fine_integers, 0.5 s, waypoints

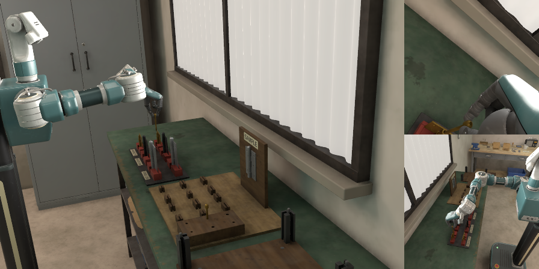R 542 213 951, 1 0 -100, 100 0 1, 0, tips 16 35 124, 17 56 126, 7 45 63, -10 43 56, -22 42 51. Base. Camera 187 -1647 1490, 28 90 -33, 95 -31 -6
54179,21343,95137,22083,22177,102,31,1562,3485,12411,1679,5568,12562,675,4464,6284,-989,4307,5581,-2173,4168,5135,0,0,0

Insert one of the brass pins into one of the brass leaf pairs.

54504,21139,94637,22032,22127,45,3,1681,4807,12001,1876,4208,12031,672,4409,6341,-1021,4251,5595,-2121,4124,5175,-9,-13,0
